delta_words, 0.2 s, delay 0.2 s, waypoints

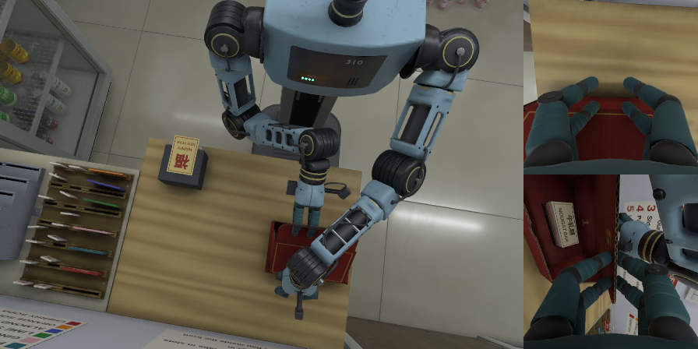R 97 853 52, -11 60 -80, -8 -80 -59, 0, tips 18 -5 131, 19 9 131, -19 9 131, -19 -5 130. L 87 972 -97, -3 96 -29, -99 0 12, 30, tips 18 23 131, 19 -23 131, -19 -23 131, -19 23 131. Base. Camera 1919, 0 98 22, 100 0 0

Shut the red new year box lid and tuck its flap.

R left 1 down 10 away 3 tipnear 26 tipleft 3t500514493i500476486m500479488r500517490 L down 7 away 2 tipaway 0 open 1t500501500i500500500m500500500r500499500 B501500500
